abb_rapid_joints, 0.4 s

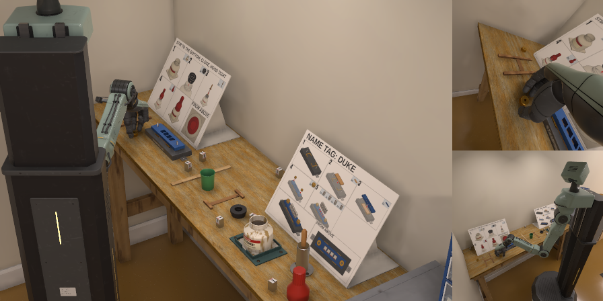R joints 13 10 107 -1 -80 1, 619 -108 25, 0 1 -100, 97 -25 0, 38, tips 19 28 149, 31 85 150, 8 85 150, -14 48 80. Torso joints 595. Base. Camera -1758 -461 1366, 86 0 -52, 0 -100 0
MoveAbsJ [13.1,9.7,107.2,-0.6,-80.1,1.4], vmax, fine, tool0;
g_MoveTo 37.7;
Set_thumb [19.5,27.9,148.5];
Set_index [30.7,84.7,149.9];
Set_middle [7.8,84.8,149.5];
Set_ring [-13.6,48.5,79.8];
Set_torso [595.2];
Set_base [0.0,0.0,0.0];

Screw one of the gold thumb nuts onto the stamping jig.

MoveAbsJ [13.0,9.3,106.5,-0.9,-78.9,1.6], vmax, fine, tool0;
g_MoveTo 34.1;
Set_thumb [19.5,31.4,148.5];
Set_index [30.7,81.7,149.8];
Set_middle [7.8,82.3,149.5];
Set_ring [-13.7,48.5,79.5];
Set_base [-0.1,0.0,0.0];
